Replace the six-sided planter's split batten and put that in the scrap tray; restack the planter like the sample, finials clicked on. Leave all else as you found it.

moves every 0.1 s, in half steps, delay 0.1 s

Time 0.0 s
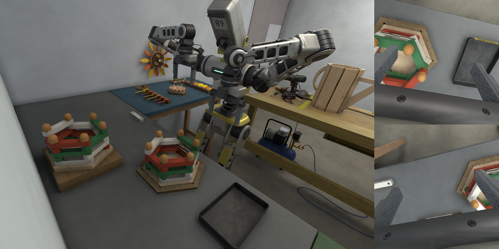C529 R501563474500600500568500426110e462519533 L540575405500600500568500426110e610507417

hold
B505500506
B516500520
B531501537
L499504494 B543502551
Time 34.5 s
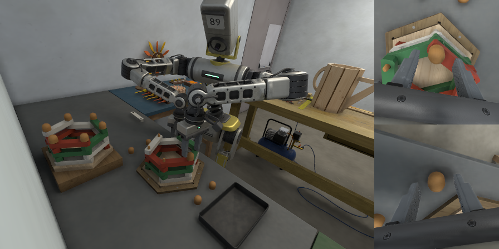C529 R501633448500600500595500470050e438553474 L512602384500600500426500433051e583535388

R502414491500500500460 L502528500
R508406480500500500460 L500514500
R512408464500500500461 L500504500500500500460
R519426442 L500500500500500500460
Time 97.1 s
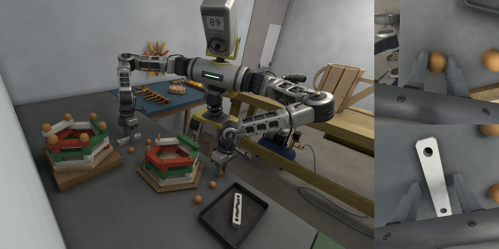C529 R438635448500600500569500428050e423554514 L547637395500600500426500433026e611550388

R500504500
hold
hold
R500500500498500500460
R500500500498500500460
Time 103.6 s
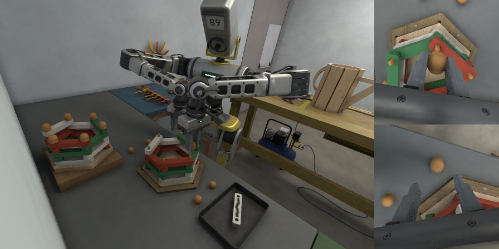C529 R500620447500600500595500470050e437543477 L512596384500600500426500433026e584533388

R502526501500502500500
hold
hold
hold
R500510500 L502514500
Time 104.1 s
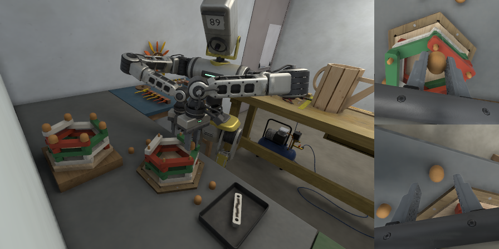C529 R501625448500600500595500469050e438547475 L512596384500600500426500433026e583533389

R500524500 L502530501
R500542498 L502536501
R498554499 L500536500
R500548500 L500530500
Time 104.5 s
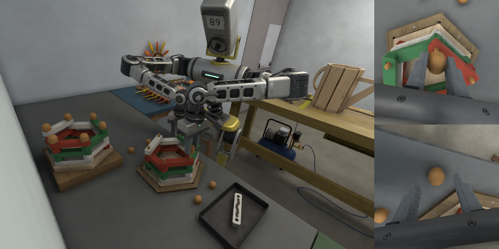C529 R501630448500600500595500469050e438550475 L512601384500600500426500433026e583535388

R500532500 L500524500
R500514502 L500520500
L500522500
R500500500 L500522500
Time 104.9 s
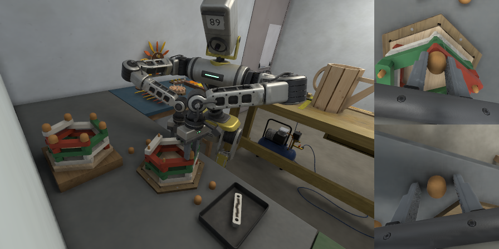C529 R501637448500600500595500469050e439555474 L512607384500600500426500433026e583538387

L500518500
L500518500
hold
L502508500e500494502
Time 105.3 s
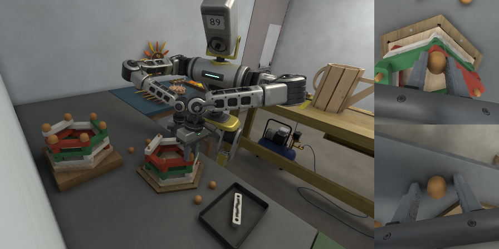C529 R501637448500600500595500469050e439555474 L512609384500600500426500433026e583539387

L502500500e500492502
L502498500
hold
hold
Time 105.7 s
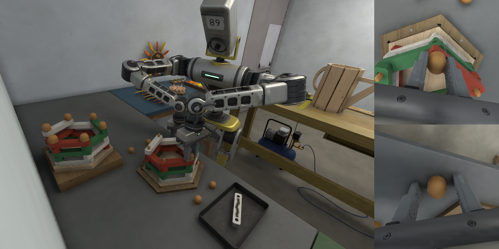C529 R501637448500600500595500469050e439555474 L512609384500600500426500433026e583538387

R500500500500500500460
R500500500500500500460 L500500500500500500524
R500500500500500500460
R500500500500500500490 L500500500
R500500500500500500490
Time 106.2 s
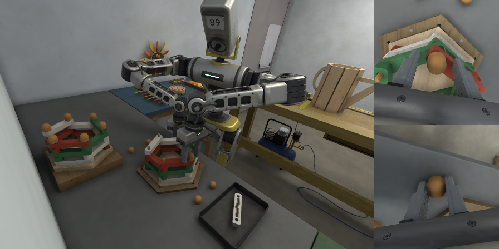C529 R501637448500600500595500469025e439555474 L512609384500600500426500433050e583538387

R500500500500500500490
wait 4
R500488500 L500490500
R500470500 L500478500
R501448496 L500462500
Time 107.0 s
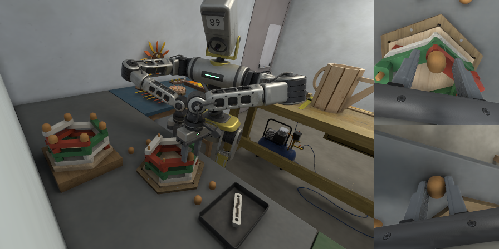C529 R501635448500600500595500469025e439555474 L512607384500600500426500433050e583538387

R502430489 L501454498
R503416477 L506462482
R504410464e510444498 L512482464
R505412452e515448492 L521510442
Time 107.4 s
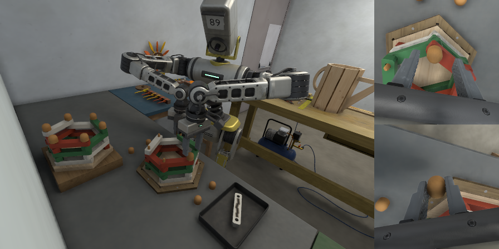C529 R501619444500600500595500469025e438546475 L513599382500600500426500433050e584535388

R505418441e520460487 L528536426
R505424435e525466482 L527556424
R507434433e529472477 L525568432
R506452445e523480482 L519578448
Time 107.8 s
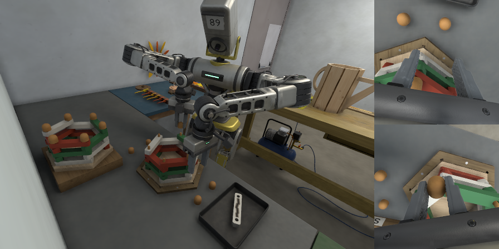C529 R502602431500600500595500469025e443537472 L519608367500600500426500433050e587540387

R504470464 L513582466
R500486482 L506566482
L503544493e491518498
R500500500 L500522500e494504499
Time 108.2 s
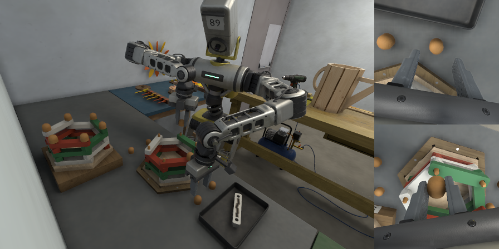C529 R503596425500600500595500469025e447534469 L521623360500600500426500433050e586548386

hold
hold
hold
R500516500 L500510500
R498532500 L500524500
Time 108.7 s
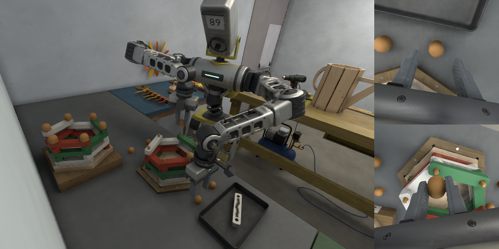C529 R503596425500600500595500469025e447534469 L521625361500600500426500433050e585549386

R498538500 L500542500
R500534500 L500552500
R500530500 L500548502
R500524500 L500532500
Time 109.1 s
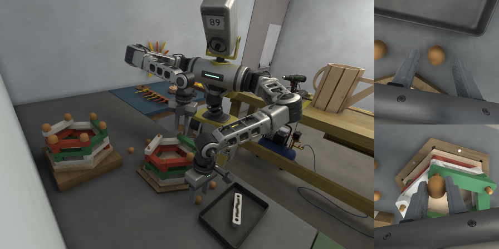C529 R503603425500600500595500469025e446537468 L521633361500600500426500433050e584553386

R500522500 L500514500
R500522500
R500520500
R500518500
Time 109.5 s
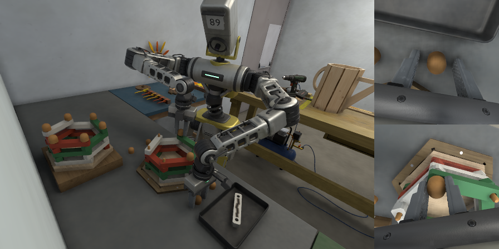C529 R503608425500600500595500469025e446540468 L521637361500600500426500433050e584556386

R500518500
hold
R500508500
R500500500
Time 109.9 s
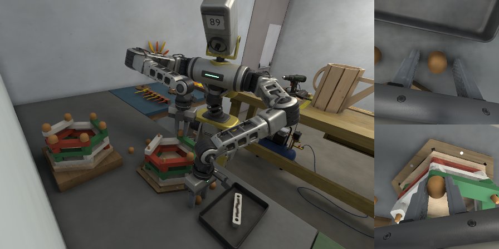C529 R503609425500600500595500469025e446540467 L521637361500600500426500433050e584556386

R500498500
hold
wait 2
R500500500 L500500500500500500460
R500500500500500500525 L500500500500500500460
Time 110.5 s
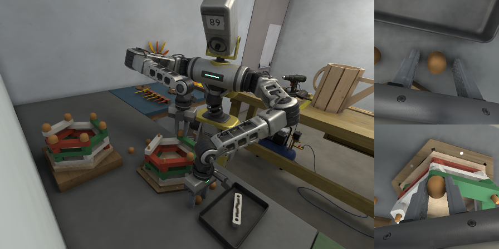C529 R503609425500600500595500469025e446540468 L521637361500600500426500433050e584556386

L500502500500500500468
hold
hold
hold
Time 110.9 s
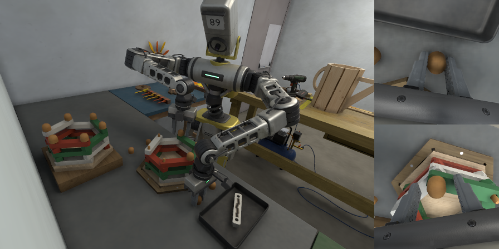C529 R503608425500600500595500469050e446540468 L521637361500600500426500433026e584556386

hold
R500490500 L500488500
R500478500 L498472500
R500464500e500494502 L493448504e502468500
R499454502e498474511 L486434509e498460500
R481452508e489466523 L471422515e486460503
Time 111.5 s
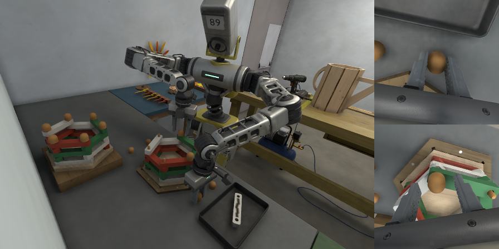C529 R503605425500600500595500469050e446539468 L521633361500600500426500433026e584552386

R463460517e474476537 L456420525e475464506
R437490529e455500554 L444424532e463468507
R417522540e444516569 L438432535e453470511
R412544543e444526575 L433438536e444472515
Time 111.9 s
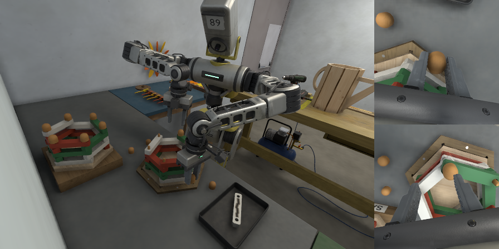C529 R495597428500600500595500469050e441535476 L512614366500600500426500433026e579544387

R413550543 L429442539e441474520
R415552540 L430448541e438478523
R419556540 L433452538
R430566535500500500500 L447464529
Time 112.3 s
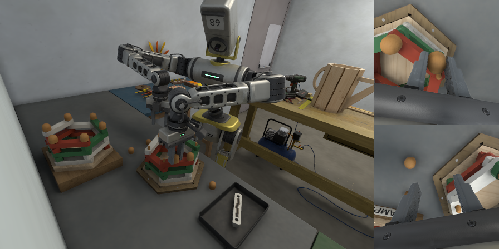C529 R478605436500600500595500469050e430541492 L499603373500600500426500433026e567538391

R445576527 L465476518
R466566514 L485490508
R487546505
R498524500 L500500500
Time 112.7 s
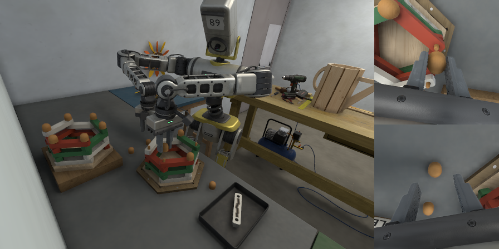C529 R464620443500600500595500470050e425549502 L489596379500600500426500433026e559537394

L500500500
hold
hold
hold
R500510500 L502516500
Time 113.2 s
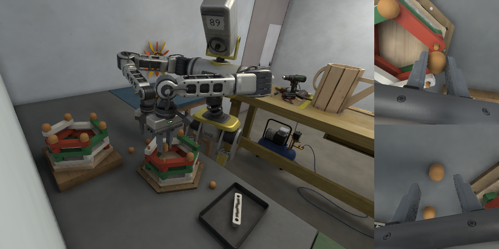C529 R463625443500600500595500470050e425550502 L489596379500600500426500433026e559537394

R500524502 L502530500
R500544502 L500538498
R500554500 L500536498
R500548500 L500530500
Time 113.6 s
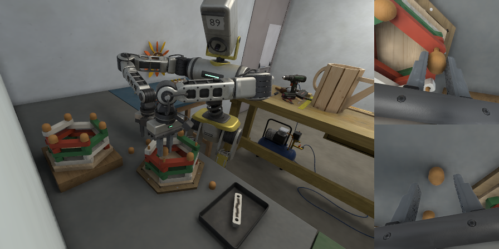C529 R463630444500600500595500470050e425553501 L489601379500600500426500433026e559540394

R500530500e502506491 L500524500
R500514500e501500496 L500522500e498504500
R500504500 L500522500
L500520500
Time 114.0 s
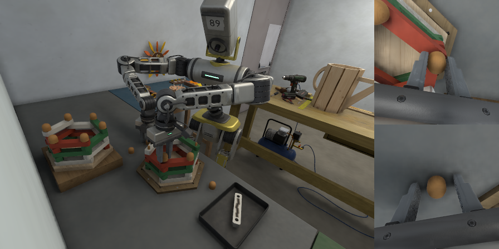C529 R463637444500600500595500469050e426555499 L489607379500600500426500433026e559542393

L500518500
L500518500
L500516500
L500508500
L500500500
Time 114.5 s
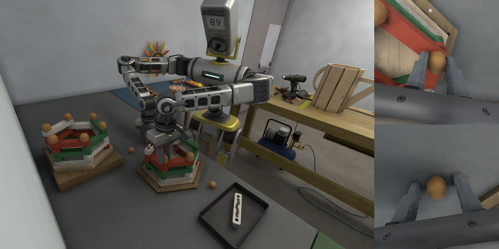C529 R464637444500600500595500469050e426556499 L489608379500600500426500433026e559543393

L500498500
hold
hold
R500500500500500500460
R500500500500500500460 L500500500500500500524
